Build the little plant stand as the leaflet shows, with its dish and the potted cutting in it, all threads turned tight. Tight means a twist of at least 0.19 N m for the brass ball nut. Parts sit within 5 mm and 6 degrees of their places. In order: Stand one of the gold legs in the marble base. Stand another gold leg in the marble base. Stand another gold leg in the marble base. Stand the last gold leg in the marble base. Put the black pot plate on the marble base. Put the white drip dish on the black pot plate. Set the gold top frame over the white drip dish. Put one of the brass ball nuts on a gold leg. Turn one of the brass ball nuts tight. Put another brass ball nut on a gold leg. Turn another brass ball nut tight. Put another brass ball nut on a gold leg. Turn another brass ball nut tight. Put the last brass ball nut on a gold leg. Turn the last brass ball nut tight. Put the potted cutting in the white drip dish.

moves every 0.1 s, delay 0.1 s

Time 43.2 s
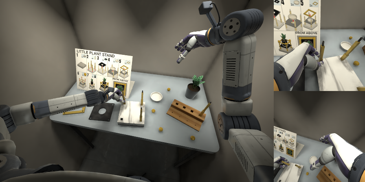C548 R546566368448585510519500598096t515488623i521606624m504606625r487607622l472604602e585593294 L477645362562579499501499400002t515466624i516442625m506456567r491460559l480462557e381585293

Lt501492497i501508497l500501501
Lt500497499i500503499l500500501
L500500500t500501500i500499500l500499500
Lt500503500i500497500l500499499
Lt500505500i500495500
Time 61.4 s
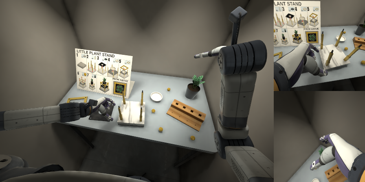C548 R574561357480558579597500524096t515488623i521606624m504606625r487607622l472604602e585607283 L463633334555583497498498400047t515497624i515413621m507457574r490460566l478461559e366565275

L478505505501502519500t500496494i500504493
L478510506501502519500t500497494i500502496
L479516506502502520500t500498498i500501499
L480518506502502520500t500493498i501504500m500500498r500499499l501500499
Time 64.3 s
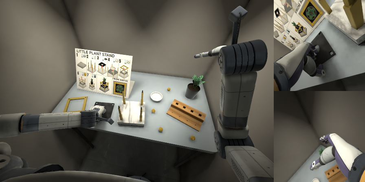C548 R574561357480558579597500524096t515488623i521606624m504606625r487607622l472604602e585607283 L439665340479598503490500401026t516482606i516424607m506457575r490460566l479461560e376583286

Lt500501500i500500501
Lt500495499i501506499m500500498r500500499l500500499
Lt501487497i502511497m500500497r500500497l500500497
Lt501484496i502514495m500500497l501500497
Lm500500497r500500497
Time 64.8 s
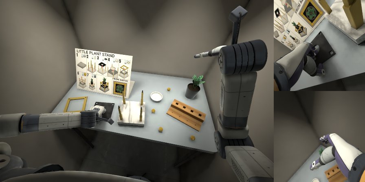C548 R574561357480557579597500524096t515488623i521606624m504606625r487607622l472604602e585607283 L439665340479598503490501401023t516480606i517427607m506457572r490460563l479461557e376583286

Lt501484496i502515495m500500497r500500497l501499498
Lm500500497l501500498
Lm500500497r500500497l500500498
Lm500500497l500500498
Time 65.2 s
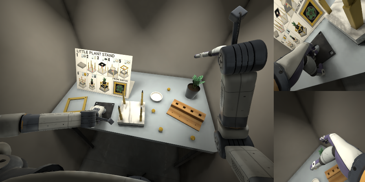C548 R574561357480557579597500524096t515488623i521606624m504606625r487607622l472604602e585607283 L439665340479598502490500401023t516480607i517427607m506456568r490460561l479460555e376583286

Lm500500497r500499497l501502501
Ll502501503
hold
Ll501501503
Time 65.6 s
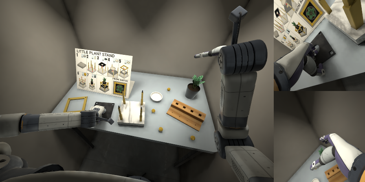C548 R574561357480557579597500524096t515488623i521606624m504606625r487607622l472604602e585607283 L439665340479598502490500400023t516480607i516427607m506456565r490459558l480462556e376583286

Ll501502502
Ll501502502
Ll502501502
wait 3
L500496499
L500490499
L500485501
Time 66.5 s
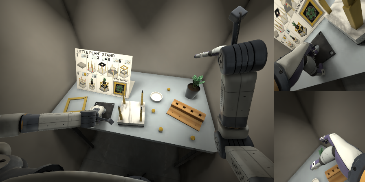C548 R574561357480558579597500524096t515488623i521606624m504606625r487607622l472604602e585607283 L439664339479598502490500401023t516480607i516427608m506456565r490459558l481464559e375582286

L500485500
L500490500
hold
hold
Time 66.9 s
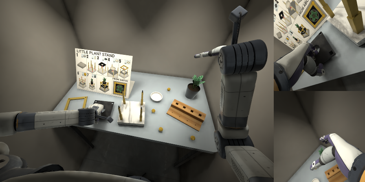C548 R574561357480557579597500524096t515488623i521606624m504606625r487607622l472604602e585607283 L439659340479598502490500401023t516480607i516427608m506456565r490459558l481464559e374580286

L500499500
L500497500
L501487503501504500500
L501476507501508500500
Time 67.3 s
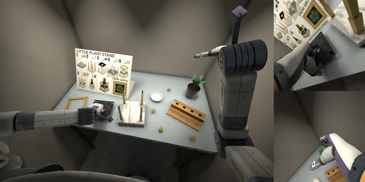C548 R574561357480558579597500524096t515488623i521606624m504606625r487607622l472604602e585607283 L439657340479598503488500401023t516480607i516427608m506456565r490459558l481464559e374579285

L502465514500511500500
L504459521500514500500
L506456525500515500500
L507456527500516500500e497478505
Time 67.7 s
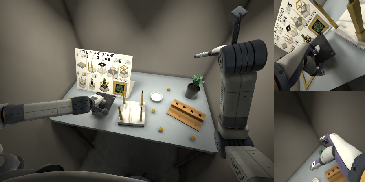C548 R574561357480557579597500524096t515488623i521606624m504606625r487607622l472604602e585607283 L441643347480598506472500404023t516480607i516427608m506456565r490459558l481464559e372573285

L509456528500517500500e500483507
L510456527500517500500e501485508
L512459525500518499500e503490509
L513461523501518499500e506493511
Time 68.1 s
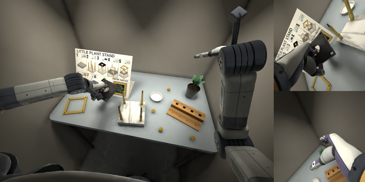C548 R574561357480558579597500524096t515488623i521606624m504606625r487607622l472604602e585607283 L444625358481598510449499414023t516480607i516427608m506456565r490459558l481464559e371566288

L515464519501518500500e506493512
L516467515501518500500
L518471512500519500500
L519475508500519500500
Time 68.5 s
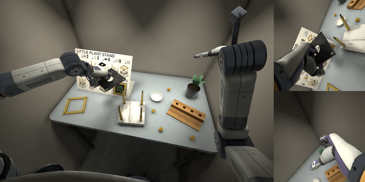C548 R574561357480558579597500524096t515488623i521606624m504606625r487607622l472604602e585607283 L451610366485598515428500431023t516480607i516427608m506456565r490459558l481464559e374563293

L519478503500518500500
L520482499500518499500
L522486494500518499500
L522491489500518500500
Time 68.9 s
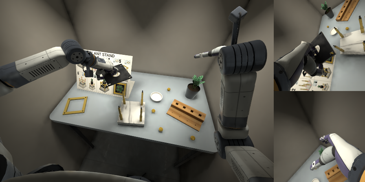C548 R574561357480558579597500524096t515488623i521606624m504606625r487607622l472604602e585607283 L461601367491598519410500456023t516480607i516427608m506456565r490459558l481464559e379562300

L523496484500518500500
L524502480500518500500
L524509476500518499500
L523515473500518499500
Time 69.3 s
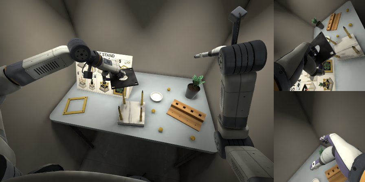C548 R574561357480558579597500524096t515488623i521606624m504606625r487607622l472604602e585607283 L470601360495598520402499478023t516480607i516427608m506456565r490459558l481464559e381563302

L521523472500517500500
L519530473500516500500
L513529481500513499500e503508501
L506524490500509499500e502506500
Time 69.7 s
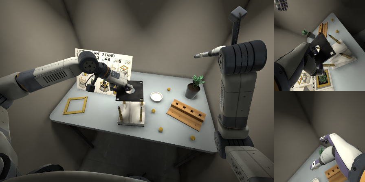C548 R574561357480558579597500524096t515488623i521606624m504606625r487607622l472604602e585607283 L479612349500598521400499502023t516480607i516427608m506456565r490459558l481464559e383567304

L502513496
L500505498
L500500500500500500500
L500499500
L500499500
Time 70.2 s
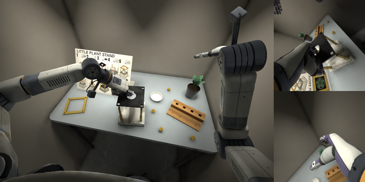C548 R574561357480558579597500524096t515488623i521606624m504606625r487607622l472604602e585607283 L480617347502598521400500508023t516480607i516427608m506456565r490459558l481464559e384569304

L500500500499500499500
L499504500498500498500
L499508500497500498500
L499511499497500498500
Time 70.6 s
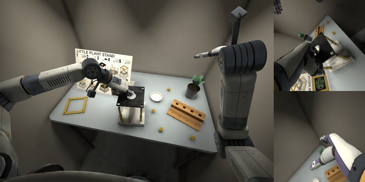C548 R574561357480558579597500524096t515488623i521606624m504606625r487607622l472604602e585607283 L480618348503598519400501508023t516480607i516427608m506456565r490459558l481464559e383570303

L500512499
L500512500
L500510500
L500507499
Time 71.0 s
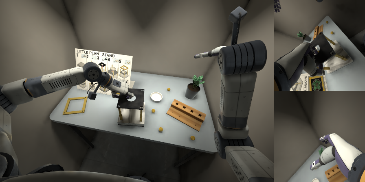C548 R574561357480558579597500524096t515488623i521606624m504606625r487607622l472604602e585607283 L480623347504598517400503508023t516480607i516427608m506456565r490459558l481464559e384572303

L500505499
L500505500
L500504500
L500502500
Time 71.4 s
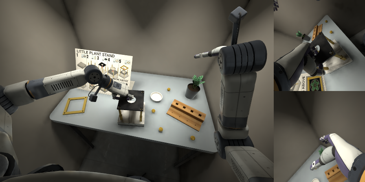C548 R574561357480558579597500524096t515488623i521606624m504606625r487607622l472604602e585607283 L480626347504598517400503508023t516480607i516427608m506456565r490459558l481464559e384573303

hold
hold
hold
L500507500
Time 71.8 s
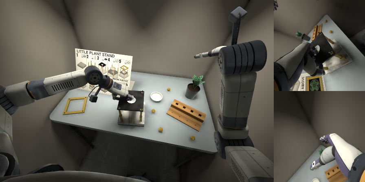C548 R574561357480558579597500524096t515488623i521606624m504606625r487607622l472604602e585607283 L480626347504598517400503508023t516480607i516427608m506456565r490459558l481464559e384573303

L500516500500500501500
L500522499
L500523500
L500524499
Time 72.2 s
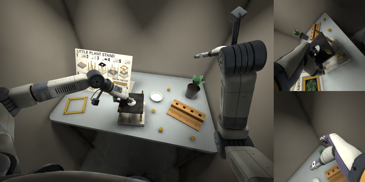C548 R574561357480558579597500524096t515488623i521606624m504606625r487607622l472604602e585607283 L480634347503598517400501508023t516480607i516427608m506456565r490459558l481464559e385575303

L500522500
L500518500
L500513500
hold
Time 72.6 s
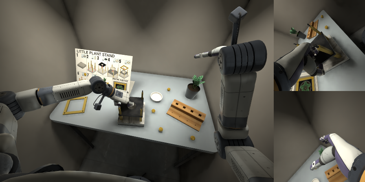C548 R574561357480558579597500524096t515488623i521606624m504606625r487607622l472604602e585607283 L479642347503598517400501508023t516480607i516427608m506456565r490459558l481464559e386579302

L500501499501500499500
hold
hold
Lt501487497i502512496l500501502
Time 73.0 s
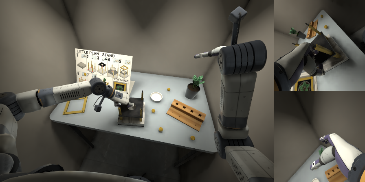C548 R574561357480558579597500524096t515488623i521606624m504606625r487607622l472604602e585607283 L480643347503598518400502508023t516480607i516427608m506456565r490459558l481465560e386580302

Lt501495499i501505499l500501501
Lt500501500i500499500l500500499
Lt499503500i499497500l500499499
L500500501t499505501i499495500
Lt499506502i499494502m500500504r500500503l500498500
Lt500504502i499496502m500500506r500500504
Li500499501m500500506r500501503l500499500
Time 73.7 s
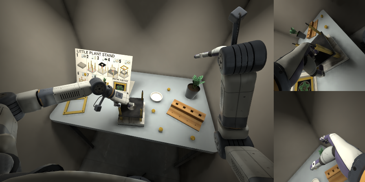C548 R574561357480558579597500524096t515488623i521606624m504606625r487607622l472604602e585607283 L480643347504598518400502508031t515485608i516421609m506457566r490459558l480464560e386580302

Lm500500505r500500502l500499500
Lr500500502
Ll500499500
Lm500500501r499500502l500499500
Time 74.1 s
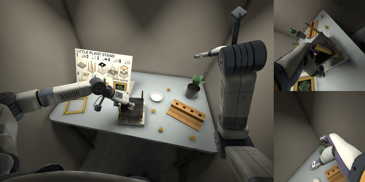C548 R574561357480558579597500524096t515488623i521606624m504606625r487607622l472604602e585607283 L480643347504598518400502508033t515487609i516420610m506457574r490459563l479462560e386580302

Lr499500502
L500499500r500500502
Lr500500502
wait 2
R501506505 L500489499t500503507i499493512
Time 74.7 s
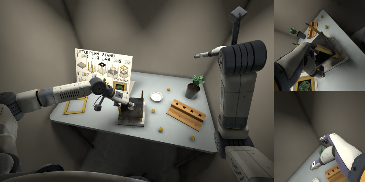C548 R574561357480558579597500524096t515488623i521606624m504606625r487607622l472604602e585607283 L480643347504598518400502508033t515487609i516420610m506457574r490459565l479461560e386580302

R502514509499502500500e502504495 L500478499t501512514i500480516e497488502
R503528509497504500500e502510489 L500471500t500523512i500477510
R504539505495506499500e499516484 L500471500t499519506
R505545496494508499500e499519478 L500470500t501512501i500495499
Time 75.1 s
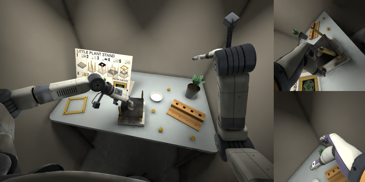C548 R575570360484560578598500520096t515488623i521606624m504606625r487607622l472604602e585611279 L480634347504598518400502508062t515504624i515397624m506457574r490459566l479461560e384574302

R506544486494509499500e500519475 L500470500t500504500
R507543477494509499500e502520472 L500469500t500502500
R508540473494508499500e503518471 L501469500499498501500
R509538470493508500500e503517468 L507465505498492500500
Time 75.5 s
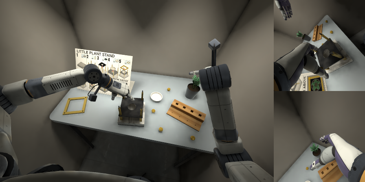C548 R578586354493566575600500509096t515488623i521606624m504606625r487607622l472604602e585618270 L480622347504598518400502508071t515511623i515394624m506457574r490459566l479461560e383571303

R510537469494508500500e503515467 L514461510498486499500
R510538469494507500500e495519463 L523460515498483499500
R509537470495506500500e479524460 L529461520497481499500
R508537472495506501500e466525458 L532464523497481498500
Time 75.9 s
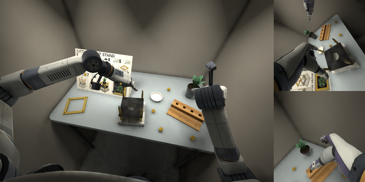C548 R582603341501572569600500498096t515488623i521606624m504606625r487607622l472604602e586625256 L485607351501599516400503491072t515512623i515395624m506457574r490459566l479461560e387566308

R508537475496506500500e469520458 L533467524498481497500
R507531481497504500500e484511466 L534470523498481496500
R505523487498502500500 L533474522497481496500
R503513494 L533477522497481495500
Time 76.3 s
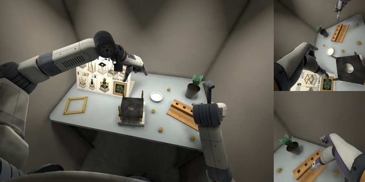C548 R586619330506576564600500491096t515488623i521606624m504606625r487607622l472604602e575634237 L501591362502599511409506460072t515512623i515395624m506457574r490459566l479461560e404561321

R501505499 L532480522498481495500
L529484521498481495500
L528487520497481495500
L527489518497481494500
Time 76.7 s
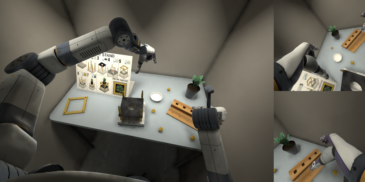C548 R586621329506576564600500490096t515488623i521606624m504606625r487607622l472604602e575634235 L514583371506600508424510436072t515512623i515395624m506457574r490459566l479461560e417558327

L525492517497481494500
L523495515498482494500
L522497514498482494500
L521500513497482494500
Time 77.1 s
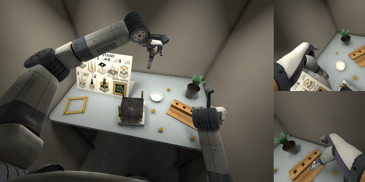C548 R586621329506577564600500490096t515488623i521606624m504606625r487607622l472604602e575634236 L524580378513599506445512417072t515512623i515395624m506457574r490459566l479461560e429557331

L519503512497481494500
L517506511497481494500e520501502
L516507510498482493500
L514509508498482493500
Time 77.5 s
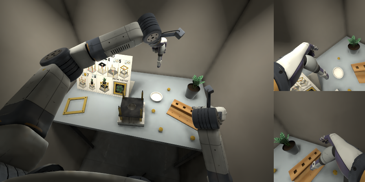C548 R586621329506577564600500490096t515488623i521606624m504606625r487607622l472604602e575634236 L532581382519598505467512406072t515512623i515395624m506457574r490459566l479461560e437557332

L512513507498481494500
L510515506498481494500
L509517505498481494500
L508520503498482494500
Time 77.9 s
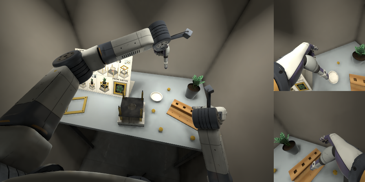C548 R586621329506577564600500490096t515488623i521606624m504606625r487607622l472604602e575634236 L538587386528596509499510400072t515512623i515395624m506457574r490459566l479461560e447562332

L506522502499482495500
L504526500499481495500e514512497
L503527499499481495500
L501530498499481495500
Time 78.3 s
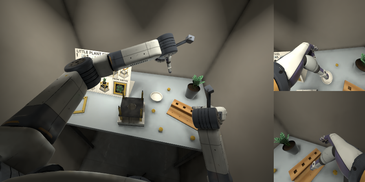C548 R586621329506576564600500490096t515488623i521606624m504606625r487607622l472604602e575634236 L540596387532593515527507404072t515512623i515395624m506457574r490459566l479461560e453567330

L500532497499481495500
L498535495500481496500
L496536494500481496500e512519493
L495540493500481496500e512520492
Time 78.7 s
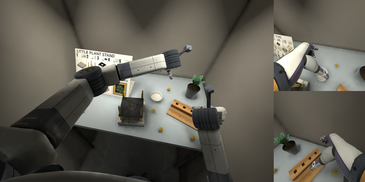C548 R586621329506577564600500490096t515488623i521606624m504606625r487607622l472604602e575634236 L540608386533592523549504413072t515512623i515395624m506457574r490459566l479461560e457574328

L494542493501480497500
L493544492501480498500
L492546491501481498500
L493547491501482498500e516517488
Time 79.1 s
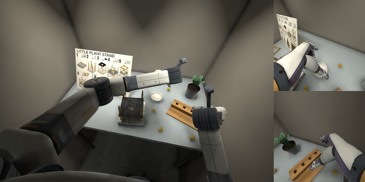C548 R586621329506577564600500490096t515488623i521606624m504606625r487607622l472604602e575634236 L537626383530590533572501431072t515512623i515395624m506457574r490459566l479461560e463584324

L493547492501482498500e519511489
L495538495502485499500e519510489
L497530496501489499500e516511489
L499515498501494500500
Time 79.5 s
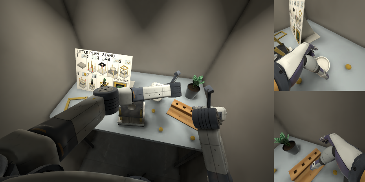C548 R586621329506577564600500490096t515488623i521606624m504606625r487607622l472604602e575634236 L534645380523588541587500451072t515512623i515395624m506457574r490459566l479461560e470590319

L500505499500498500500
L500500500
hold
L500501501
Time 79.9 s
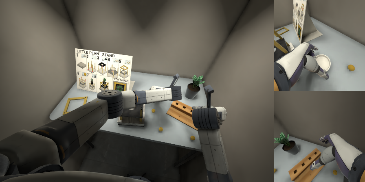C548 R586621329506576564600500490096t515488623i521606624m504606625r487607622l472604602e575634236 L534649380521588543590500456072t515512623i515395624m506457574r490459566l479461560e473592317

L499510501
L499520500
L499523500
L500520499
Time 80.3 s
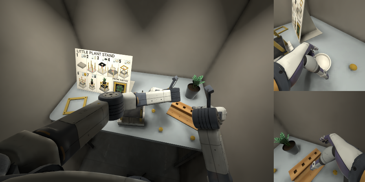C548 R586621329506577564600500490096t515488623i521606624m504606625r487607622l472604602e575634236 L534654380521588543590500456072t515512623i515395624m506457574r490459566l479461560e473593316

L500512499
L500504500
hold
hold
Lt500492501i500504501
